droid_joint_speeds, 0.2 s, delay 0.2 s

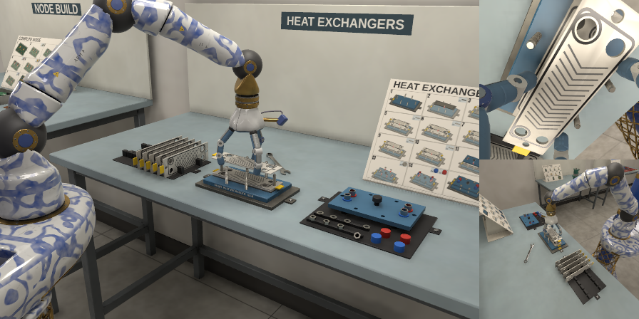R joints 35 39 -26 85 19 60 138, 384 -413 82, 1 0 -100, -92 39 0, 96, tips 0 -34 147, 57 36 146, -57 36 147. Torso joints 504. Base. Camera -675 -660 496, 91 23 -35, 24 -97 -1

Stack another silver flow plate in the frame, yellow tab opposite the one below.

[-0.01, 0.07, 0.01, 0.01, 0.01, -0.07, 0.01, 0.43, 0.000, 0.000, 0.000, 0.000, 0.000, 0.000, 0.000, 0.000, 0.000, 0.000, 0.000, 0.000, 0.00]
